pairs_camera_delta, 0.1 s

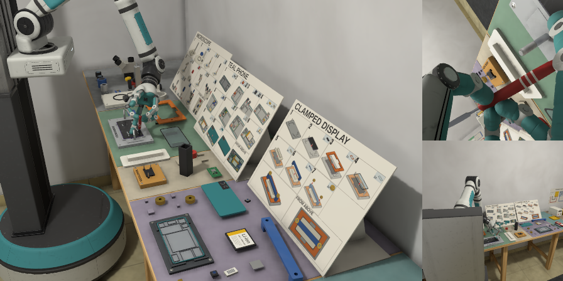R -250 -73 1560, -12 85 -52, 98 18 8, 7, tips 0 -12 131, 90 -29 145, 6 8 131, -7 9 131, -90 -29 145. Base. Camera 747, -1 -89 -46

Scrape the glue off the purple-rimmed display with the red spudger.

position x=-11 y=-11 z=+27 rotation rx=+0.0 ry=-0.1 rz=+0.0 grip=-7 thumb thumb_x=+0 thumb_y=+13 thumb_z=-8 index index_x=+0 index_y=+0 index_z=+0 middle middle_x=-6 middle_y=-16 middle_z=-16 ring ring_x=+4 ring_y=-16 ring_z=-13 little little_x=+0 little_y=+0 little_z=+0 | base forward=+0 left=+0 turn_left=+0.0
